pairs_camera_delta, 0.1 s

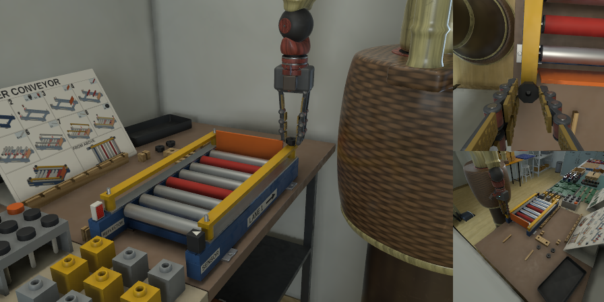R 173 -43 1081, 2 93 37, -92 -12 37, 29. Base. Camera 487, -2 -93 -36

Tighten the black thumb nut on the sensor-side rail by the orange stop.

position x=+0 y=+0 z=+1 rotation rx=+0.0 ry=+5.0 rz=+2.4 grip=-29 | base forward=+0 left=+0 turn_left=+0.0
